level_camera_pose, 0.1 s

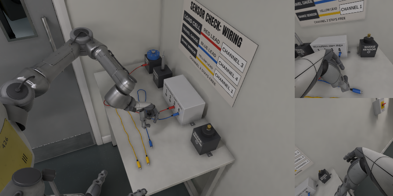R -68 565 238, 41 50 76, 87 5 -50, 104, tips 9 -10 133, 25 112 135, 7 113 135, -11 113 131. L 20 794 610, 29 90 -33, -72 -2 -69, 10, tips 17 -32 122, 18 -70 123, 6 -47 79, -11 -43 71. Camera 894, 0 71 70, 100 0 0
R483641309541550576587505450104t500500500i500500500m500500500r500500500 L505698403529590467428498431010t500500500i500500500m500500500r500500500

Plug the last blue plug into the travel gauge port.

R483641310541550576587505450104 L503701400523591464417499444010t500501500m500499500
